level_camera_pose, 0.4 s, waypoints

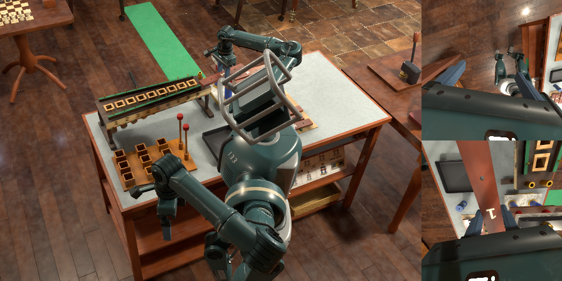R 86 1275 1677, -1 100 0, -58 0 81, 39. L -89 1064 743, -1 100 0, 5 0 100, 110. Base. Camera 1577, 2 71 70, 100 -2 0
R522819669499600500442500581039 L478766436499600500505500600110 B500500500

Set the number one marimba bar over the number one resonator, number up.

R521819669500600500442500581031 L477766435500600500505500600110 B597509548
